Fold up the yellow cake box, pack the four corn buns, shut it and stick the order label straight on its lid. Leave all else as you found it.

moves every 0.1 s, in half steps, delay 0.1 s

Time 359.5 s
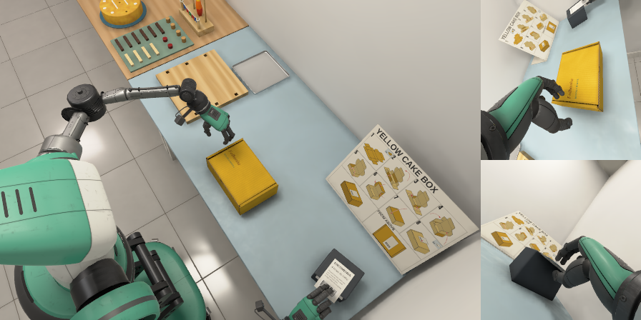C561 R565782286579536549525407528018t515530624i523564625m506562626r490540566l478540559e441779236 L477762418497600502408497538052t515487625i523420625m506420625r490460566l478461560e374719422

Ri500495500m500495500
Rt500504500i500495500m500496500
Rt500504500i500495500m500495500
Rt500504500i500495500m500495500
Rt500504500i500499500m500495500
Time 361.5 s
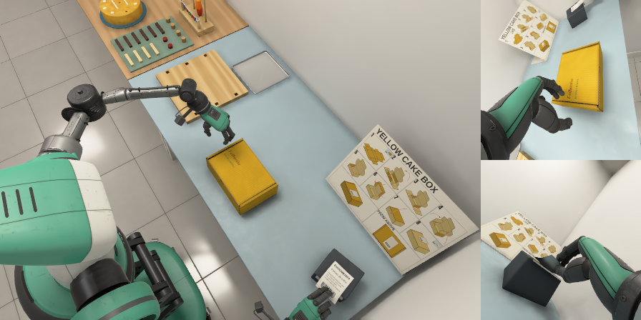C561 R564775285578539548527409530000t515542623i523553625m506551625r490541558l478541553e441777229 L477762418497600502408496538052t515487625i523420625m506420625r490460566l478461560e374719422

R512416509497500502500
R511412512497500502500
R506440508r499501499
R502474503
hold
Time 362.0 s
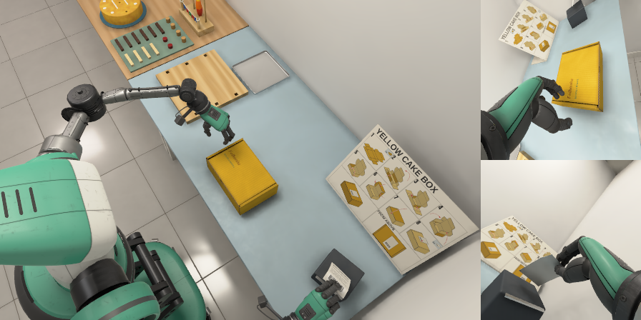C561 R566756287578542547529410533000t515542623i523553625m506551625r490542556l478542551e449768216 L477762418497600502408496538052t515487625i523420625m506420625r490460566l478461560e374719422

hold
hold
R475496544500504500500 L500500500
R450492590498508501500
R433490617500508503500 L500502500
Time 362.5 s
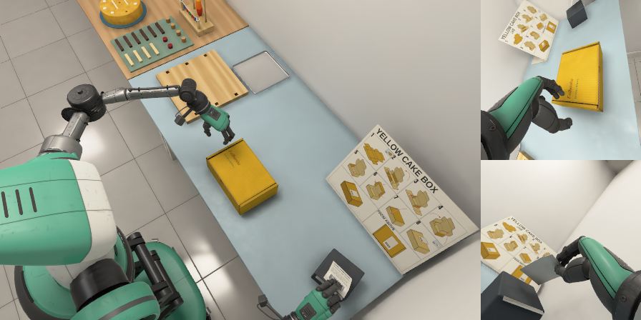C561 R565756290578542546529410532000t515542623i523553625m506551625r490542556l478542551e449768217 L477762418497600502408496538052t515487625i523420625m506420625r490460566l478461560e374719422

R431490619497508502500e493530545
R430492614497508502500e493532555
R431492611498508501500e490534567
R431494611500506503500
R429494613500506503500
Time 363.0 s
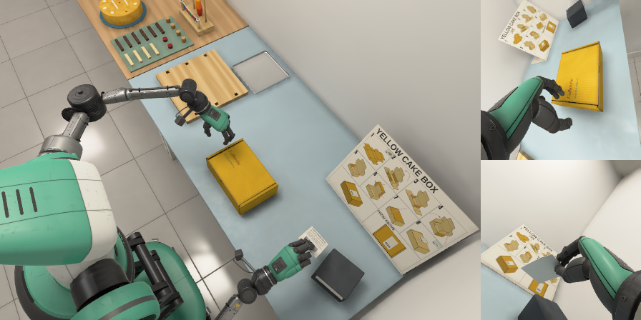C561 R548755318580545539534411532000t515542623i523553625m506551625r490542556l478542551e446777230 L477762418497600502408496538052t515487625i523420625m506420625r490460566l478461560e374719422

R426494612498508501500
R426496612497508502500e488518584
R425498611498508504500e526504558
R424500606498506504500e555496547
R422504606498506504500e561492555
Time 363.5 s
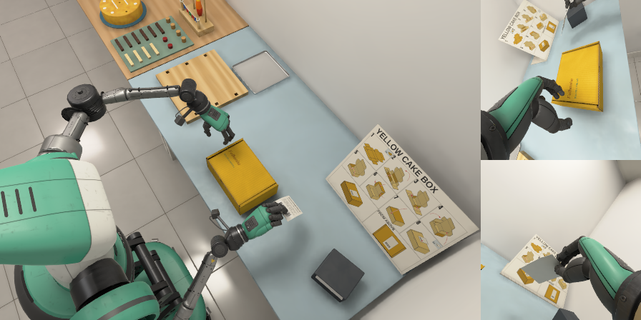C561 R530755346582548533538413531000t515542623i523553625m506551625r490542556l478542551e443782252 L477762418497600502408497538052t515487625i523420625m506420625r490460566l478461560e374719422

R419506605498506504500e563484565
R416508605498508504500e561476579
R415510603496508505500e539476593
R415510600496508505500e500482604
R418512594497506502500e481482599
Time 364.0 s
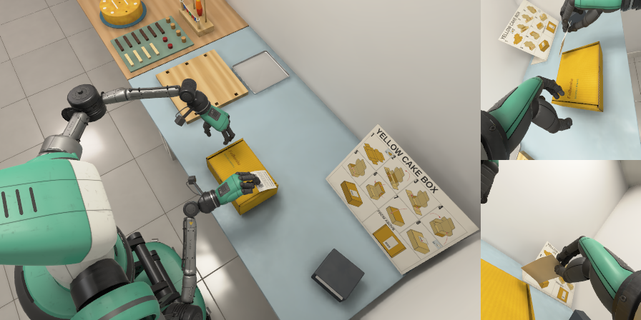C561 R510757371583550525543415529000t515542623i523553625m506551625r490542556l478542551e457778270 L477762418497600502408496538052t515487625i523420625m506420625r490460566l478461560e374719422

R440526560500504500500e495484556
R468542521504500495500e506492511
R487552492506500491500e504504482
R488552487507498490500
R480548487507500490500
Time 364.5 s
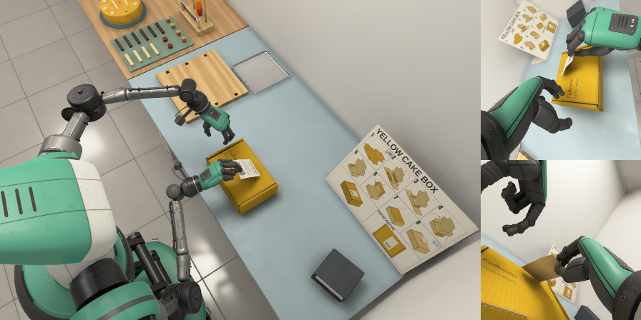C561 R497765383585548523542413527000t515542623i523553625m506551625r490542556l478542551e455776282 L477762418497600502408496538052t515487625i523420625m506420625r490460566l478461560e374719422

R479544488507500490500
R484528492
Rt500510496i499495498m499492496r500501500
R499500498500500500500
hold
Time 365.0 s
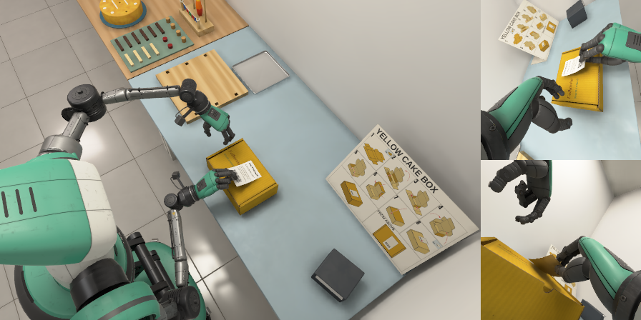C561 R493773381588541525536409523000t515542623i523553625m506551625r490542556l478542551e454777278 L477762418497600502408496538052t515487625i523420625m506420625r490460566l478461560e374719422

hold
L554508455502504503500
L606520411503508508500e618504477
L626530391506510511500e643504464
L603532414506508511500e618502457
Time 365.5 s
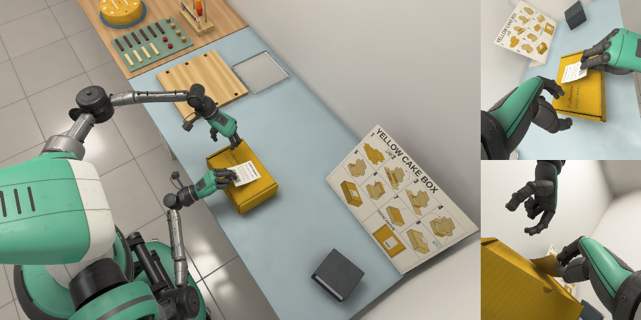C561 R493773381588541525535409523000t515541623i523553625m506551625r490543556l478542551e454777278 L486764411495600502409494540052t515487625i523420625m506420625r490460566l478461560e385720421

L565536444506508508500
L535536469504508505500
L513542488
R500500500 L506540495
L502534499
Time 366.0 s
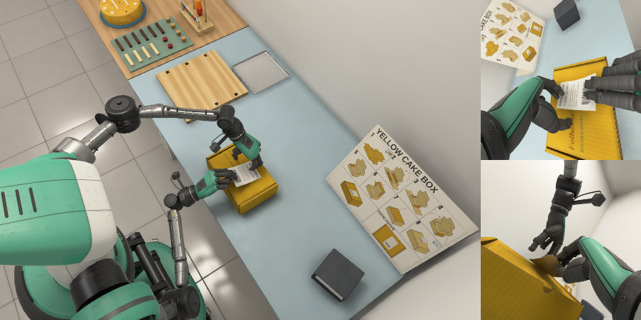C561 R493773381588541525536409523000t515541623i523553625m506551625r490543556l478542551e454777278 L502773398488599506412486546052t515487625i523420625m506420625r490460566l478461560e404722413

L499524498
L498518501
Rt500512496i500498499 L496516501
L488518497i500497501
R501498502 L481518492m501496501
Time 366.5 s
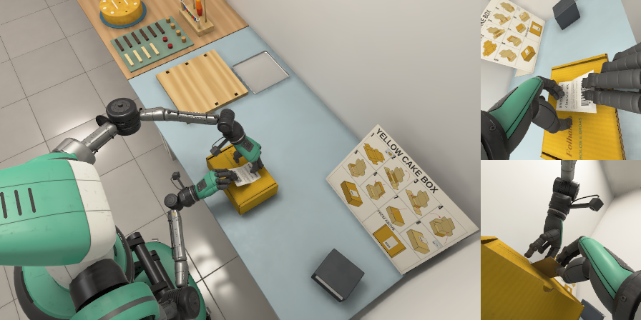C561 R494774381588541525536409523000t515540624i523552624m506551626r490543556l478542551e454777278 L502776398490599506412488546050t515487625i523422625m506422625r490460566l478461560e404724413

L475520486
L471522484i502498500
R504500502 L471522484
L472522486i503499500
L478522491
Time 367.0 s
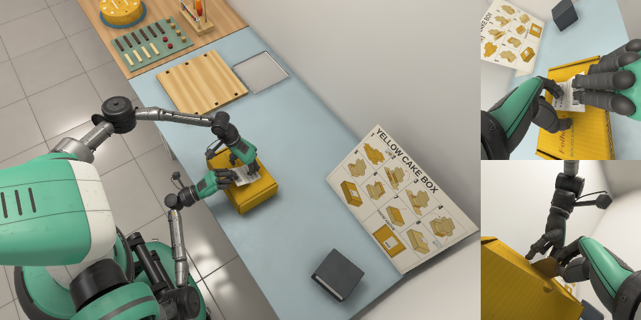C561 R494773381588541525535409523000t514541624i523552624m506552626r490543556l478542551e454777279 L498776395491599506411490545053t515487624i523418625m506419625r490460566l478461560e400724415

Li503501501m500499501
hold
L492522496502502509500i503502501m500500502
Li503503501
Rt500506498i500498500m500496498
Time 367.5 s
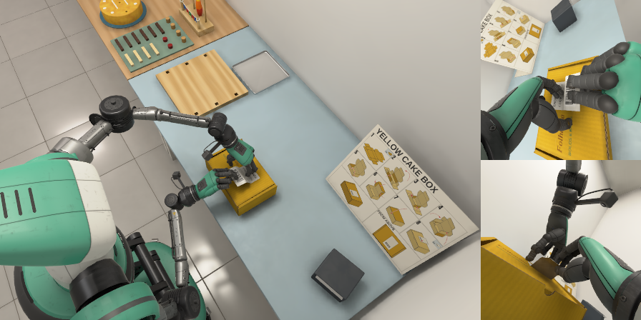C561 R494773381588541525535409523000t514541624i523553625m506551626r490543556l478542551e454777279 L497776394492599505411490545054t515487624i523417625m507419625r490460566l478461560e398724416

R504498502t499500500i500499500m500499500 L494524499i504503500m500500501
R504494502t500499500i500501500m500501500
R505492504t500499500i500502500m500502500 L496526501i504503500
R504494502t500498500i500503500m500503500 L497526502
R504494502t500497500i500504500m500503500 L497526502m499498501
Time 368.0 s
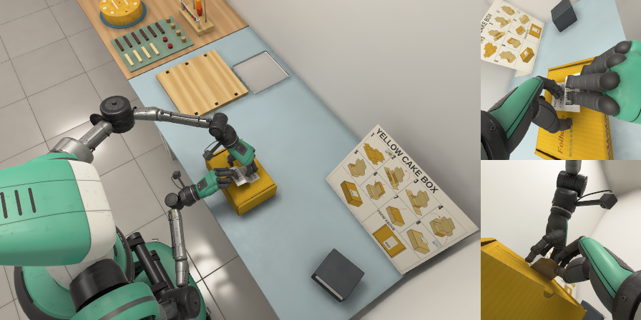C561 R494772381588541525536409523000t515539624i524554625m506553626r490543556l478542551e454777279 L498776394491599506411490545052t515487624i524420625m507421625r490460566l478461560e399724415

R501496502t500493500i500505500m500507500r500499504l500499503 L497526502m498497501
R498498501t500493500 Lm498496501
R496500501t500493500i500503501r500498507l501498506 L495526504m499495501
R494502499r500500504l500499503 L495526504i501500501
R493502498i500501500r500501503l500500503 Li501499501m500494502
